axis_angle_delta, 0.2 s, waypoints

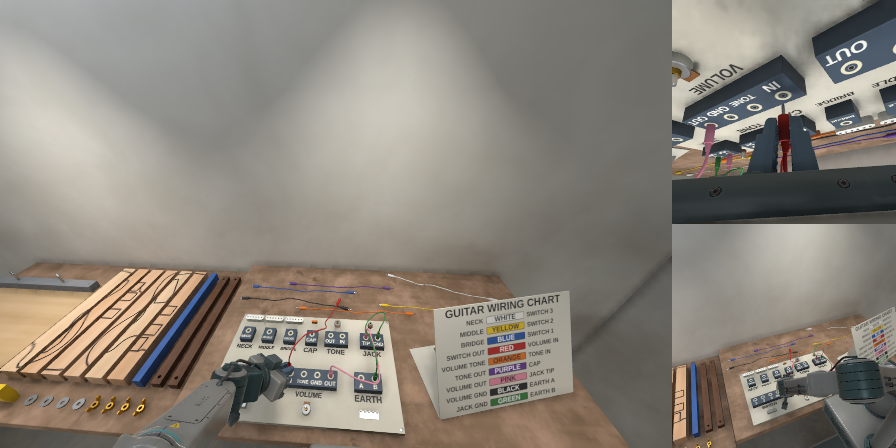R 331 312 81, 56 -33 -76, 51 86 0, 11. Base. Camera 13 155 769, 85 5 -53, 6 -100 0

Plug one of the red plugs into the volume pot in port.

position: 0.0 0.0 0.0; gripper: 0.0
base: 0.0 0.0 0.0
